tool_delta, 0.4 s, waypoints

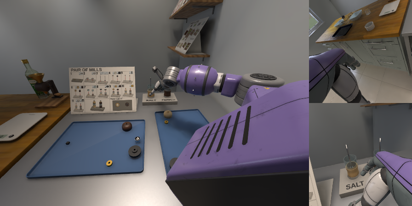R -3 295 638, -58 77 27, 41 -1 91, 46, tips 15 5 124, 15 88 125, 6 44 74, -10 40 66. L -500 206 -329, 0 100 0, 78 0 -62, 96, tips 15 12 123, 21 -106 124, 4 -106 125, -13 -107 122. Base. Head -52 31. Camera 1342, 0 51 86, 100 0 0

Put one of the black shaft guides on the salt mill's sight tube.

R455381491534501461499t500500500i500500500m500500500r500500500 L500500500 B500500500 E500500
